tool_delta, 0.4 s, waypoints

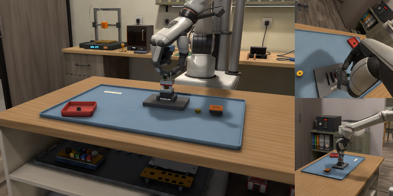R 75 204 887, 1 100 1, -90 2 -44, 0, tips 24 51 155, 26 78 157, 9 62 97, -14 59 86, -30 57 79. Base. Camera 312, 0 30 95, 100 -1 0

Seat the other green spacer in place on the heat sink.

R502501476t500502499i501498499m500500500r500500500l500500501 B500500500
